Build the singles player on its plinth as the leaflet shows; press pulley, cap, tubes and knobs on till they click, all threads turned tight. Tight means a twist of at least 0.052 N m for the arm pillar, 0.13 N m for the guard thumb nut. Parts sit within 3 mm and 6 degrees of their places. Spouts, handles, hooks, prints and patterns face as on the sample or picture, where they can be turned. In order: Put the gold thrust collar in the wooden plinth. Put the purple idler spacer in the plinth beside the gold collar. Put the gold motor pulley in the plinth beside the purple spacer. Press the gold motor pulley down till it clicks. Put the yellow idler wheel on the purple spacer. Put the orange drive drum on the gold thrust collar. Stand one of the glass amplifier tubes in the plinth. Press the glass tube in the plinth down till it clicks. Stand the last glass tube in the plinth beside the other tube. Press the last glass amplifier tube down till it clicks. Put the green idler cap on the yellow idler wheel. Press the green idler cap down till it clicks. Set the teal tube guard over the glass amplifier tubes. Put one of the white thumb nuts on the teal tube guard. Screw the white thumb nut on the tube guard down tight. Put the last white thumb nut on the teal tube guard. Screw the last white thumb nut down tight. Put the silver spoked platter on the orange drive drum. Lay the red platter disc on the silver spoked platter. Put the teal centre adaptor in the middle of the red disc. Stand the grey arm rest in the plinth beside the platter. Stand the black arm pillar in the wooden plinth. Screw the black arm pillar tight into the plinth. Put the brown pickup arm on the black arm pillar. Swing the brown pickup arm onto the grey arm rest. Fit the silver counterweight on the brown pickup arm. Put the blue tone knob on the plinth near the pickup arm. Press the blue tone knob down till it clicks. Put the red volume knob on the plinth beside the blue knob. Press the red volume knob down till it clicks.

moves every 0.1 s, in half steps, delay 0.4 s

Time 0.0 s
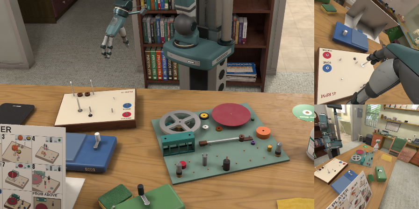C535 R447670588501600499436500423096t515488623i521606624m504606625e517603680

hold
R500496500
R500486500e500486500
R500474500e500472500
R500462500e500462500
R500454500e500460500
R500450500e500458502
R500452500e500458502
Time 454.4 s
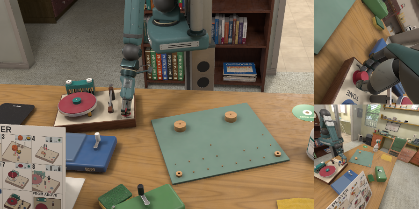C535 R453718548479598502491500400020t515528624i524563625m506564625e478588615

Rt501500500i500502500
hold
R501492504500502498500t500501500
R499474506499506496500
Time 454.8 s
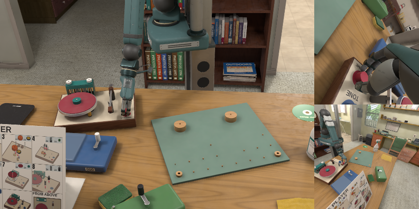C535 R453718548479598502491500400028t515525625i524566625m506568625e478588615

R498468513498514490500t500492500i500509501m500508500
R498476521495522485500
R499488525494528481500i500507500
R499492527496530480500
R499496525496528482500
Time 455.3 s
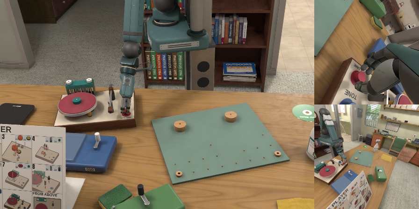C535 R453714549483598502486499401031t515524625i524569625m506570625e478585618

R498504519495522487500
R498514513498512492500
R499522506
R499526504500502500500
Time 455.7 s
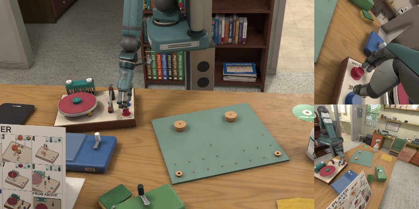C535 R454712554495600501468499405044t515517624i524576625m506576625e478583621

R499528504
R500536508
R500544510
R500548512i500503502m500502501
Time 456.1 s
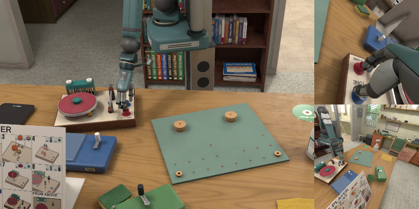C535 R454715556500600499460499408044t515517624i524575625m506576625e477584621

Rm501503501
Ri500504503
R497504495502500500500m501504502
Ri501505504
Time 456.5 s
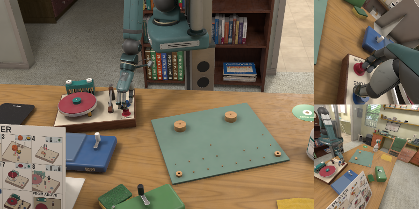C535 R454716556499600494459494409042t515517624i524574623m506574624e476585619

Rm501503501
Ri500501500m501503501
Ri500499499
R500508500m500501500
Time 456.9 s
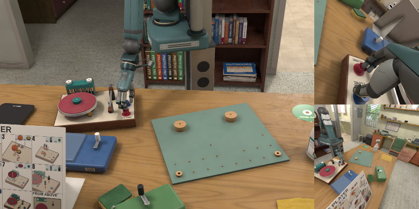C535 R454716555498600492459492409044t515517624i524577626m506575625e477585619

R500504502i500498499
R500502502
R500500502
R501500504506500499500
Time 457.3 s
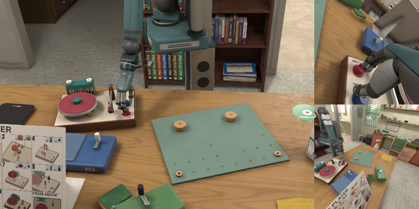C535 R454716555498600493459493409045t515517624i524578626m507576625e477585619

R499496506510498498500
R498484500512498498500m499499500
R498472492508498498500t500503500i500498500m499498500
R497484474504498499500t500505500i500496500m500495500
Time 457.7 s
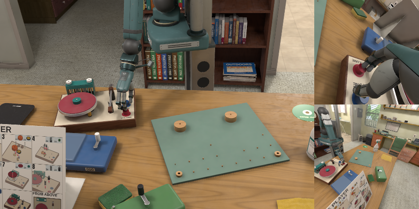C535 R454716555499600495459495409045t515517624i524576625m507578625e477585620

R495514456502496500500t500505500i500496500m500495500
R494534460t500505500i500496500m500495500
R498538482t500501500i500499500m500498500
R502524498t500507499i500497500m500496499
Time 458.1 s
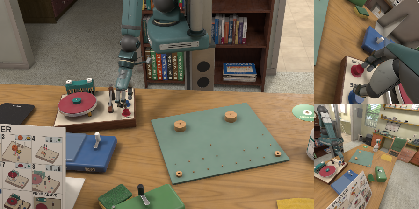C535 R453712555500600500461500408043t515518625i524575625m506577625e478582622

Rt500501499i499500500m500499499
R500502500t500511497i499495499m500494498
Rt500501500i500499500m500499500
Rt500497501i501501500m500501501
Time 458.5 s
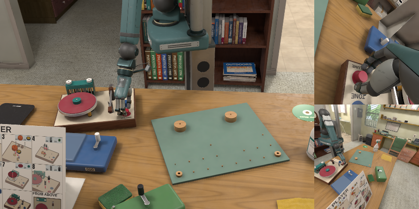C535 R453718549501600501462502408034t515523625i524571625m506572625e476588616

Ri501498501m500497502
Rm500496501
Ri500496500m500495500
Ri500494500m500499499
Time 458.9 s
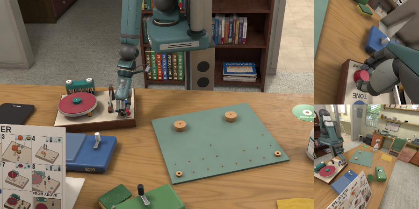C535 R453719549501600501462501408024t515529623i523568625m506568624e476589615

hold
Ri500495500
Rt500504499i499499499m500497499
Ri499499499
